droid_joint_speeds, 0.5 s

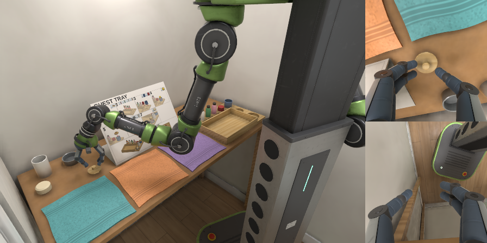R joints 9 -51 133 -38 -65 -108, 167 -296 -12, 0 0 -100, -34 94 0, 55, tips 0 -37 146, 12 36 147, -12 36 147. L joints 57 11 98 -21 -75 -148, 322 666 51, 0 0 -100, 1 100 0, 35, tips 0 27 145, 12 -26 147, -12 -26 147. Torso joints 638. Base. Camera -519 574 677, 81 -32 -50, -38 -93 -2

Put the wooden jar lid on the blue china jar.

[0.00, 0.00, 0.00, 0.00, 0.00, 0.00, 0.56, 0.000, 0.000, 0.000, 0.000, 0.000, 0.000, 0.000, 0.000, 0.000, 0.00, -0.01, -0.07, -0.01, 0.08, 0.03, 0.72, 0.000, 0.000, 0.000, 0.000, 0.000, 0.000, 0.000, 0.000, 0.000, 0.000, 0.000, 0.000, 0.000]
